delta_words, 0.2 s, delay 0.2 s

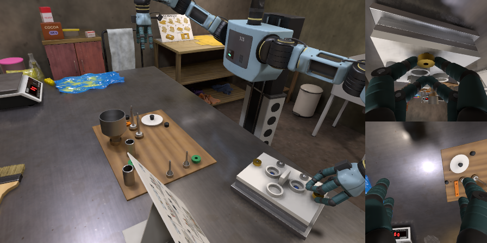R -173 244 1087, 0 100 0, 34 0 -94, 112, tips 19 -66 131, 19 66 131, -19 66 131, -19 -66 131. L 397 485 430, -49 82 30, -52 1 -86, 21, tips 19 18 130, 19 -19 131, -19 -3 130, -19 7 130. Base. Camera 578, 2 53 85, 100 -4 0

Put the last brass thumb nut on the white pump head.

R near 1 tipaway 0 L right 1 up 1 near 1 tipaway 0 open 1t500502500i500498500m500498500r500502500 B500500500
